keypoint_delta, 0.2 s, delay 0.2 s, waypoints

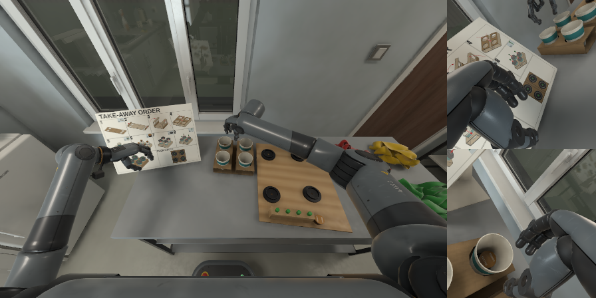R 45 523 558, 1 100 0, -52 0 85, 48, tips 17 15 124, 27 79 125, 6 79 125, -13 42 60. L -340 520 379, 21 97 13, -60 23 -77, 44, tips 17 -17 124, 26 -77 124, 6 -77 124, -15 -77 121. Base. Head 0 49. Camera 654, 0 75 66, 100 0 0

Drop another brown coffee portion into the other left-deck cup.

R603509495483500481514501516t500495500i500504500m500504500r500499505 L501500499498500497503498504t500500500i500501500m500501500r500500500 B500500500 E500500
